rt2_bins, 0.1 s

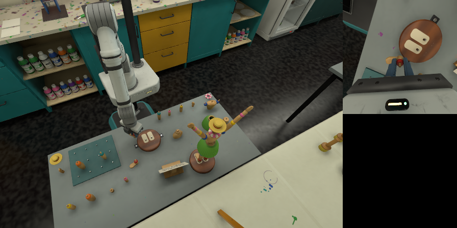R 418 -102 794, 0 0 -100, 87 49 0, 19. Base. Camera 924 -171 1662, -49 30 -82, 51 86 1

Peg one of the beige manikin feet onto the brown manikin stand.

0 135 135 129 128 128 98 252 128 128 128
